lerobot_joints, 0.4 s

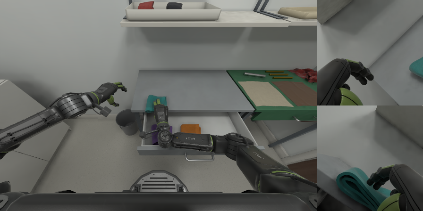R joints 41 22 -87 105 -43 -76 92, 502 11 766, 74 9 -66, 66 7 75, 72, tips 15 3 124, 24 90 125, 7 91 125, -10 40 66, -21 39 59. L joints 41 68 -48 131 30 -46 50, 485 199 888, 44 -17 -88, -82 33 -47, 70, tips 15 -5 124, 24 -89 125, 6 -90 125, -10 -41 66, -21 -39 60. Torso joints 315. Base. Head 0 50. Camera 98 2 1280, 64 0 -76, 0 -100 0
{"right_j1.pos": 41.5, "right_j2.pos": 21.5, "right_j3.pos": -86.7, "right_j4.pos": 104.8, "right_j5.pos": -43.5, "right_j6.pos": -76.5, "right_j7.pos": 92.1, "right_grip.pos": 75, "right_thumb_x.pos": 15.0, "right_thumb_y.pos": 3.3, "right_thumb_z.pos": 124.3, "right_index_x.pos": 23.9, "right_index_y.pos": 90.2, "right_index_z.pos": 125.2, "right_middle_x.pos": 6.7, "right_middle_y.pos": 90.6, "right_middle_z.pos": 124.9, "right_ring_x.pos": -9.9, "right_ring_y.pos": 40.2, "right_ring_z.pos": 66.1, "right_little_x.pos": -21.1, "right_little_y.pos": 39.4, "right_little_z.pos": 59.3, "left_j1.pos": 41.4, "left_j2.pos": 68.1, "left_j3.pos": -48.5, "left_j4.pos": 130.5, "left_j5.pos": 30.0, "left_j6.pos": -45.5, "left_j7.pos": 49.7, "left_grip.pos": 73, "left_thumb_x.pos": 14.9, "left_thumb_y.pos": -4.5, "left_thumb_z.pos": 124.3, "left_index_x.pos": 24.0, "left_index_y.pos": -89.0, "left_index_z.pos": 125.2, "left_middle_x.pos": 6.3, "left_middle_y.pos": -89.6, "left_middle_z.pos": 125.4, "left_ring_x.pos": -10.0, "left_ring_y.pos": -40.5, "left_ring_z.pos": 65.9, "left_little_x.pos": -21.1, "left_little_y.pos": -38.7, "left_little_z.pos": 59.7, "t1.pos": 315.3, "forward.pos": 0.0, "left.pos": 0.0, "turn_left.pos": 0.0, "pan.pos": 0.0, "tilt.pos": 49.9}

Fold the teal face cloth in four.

{"right_j1.pos": 40.5, "right_j2.pos": 21.6, "right_j3.pos": -87.0, "right_j4.pos": 106.2, "right_j5.pos": -44.3, "right_j6.pos": -77.7, "right_j7.pos": 91.5, "right_grip.pos": 75, "right_thumb_x.pos": 15.1, "right_thumb_y.pos": 2.9, "right_thumb_z.pos": 124.3, "right_index_x.pos": 23.9, "right_index_y.pos": 89.9, "right_index_z.pos": 125.3, "right_middle_x.pos": 6.7, "right_middle_y.pos": 90.6, "right_middle_z.pos": 124.9, "right_ring_x.pos": -9.9, "right_ring_y.pos": 40.6, "right_ring_z.pos": 65.6, "right_little_x.pos": -21.6, "right_little_y.pos": 39.3, "right_little_z.pos": 59.5, "left_j1.pos": 41.4, "left_j2.pos": 68.1, "left_j3.pos": -48.5, "left_j4.pos": 130.5, "left_j5.pos": 30.0, "left_j6.pos": -45.5, "left_j7.pos": 49.7, "left_grip.pos": 73, "left_thumb_x.pos": 15.0, "left_thumb_y.pos": -3.8, "left_thumb_z.pos": 124.3, "left_index_x.pos": 23.9, "left_index_y.pos": -89.2, "left_index_z.pos": 125.2, "left_middle_x.pos": 6.3, "left_middle_y.pos": -89.8, "left_middle_z.pos": 125.4, "left_ring_x.pos": -10.0, "left_ring_y.pos": -40.6, "left_ring_z.pos": 65.4, "left_little_x.pos": -20.8, "left_little_y.pos": -38.6, "left_little_z.pos": 59.7, "t1.pos": 315.2, "forward.pos": 0.0, "left.pos": -0.3, "turn_left.pos": 0.0, "pan.pos": 0.0, "tilt.pos": 49.8}
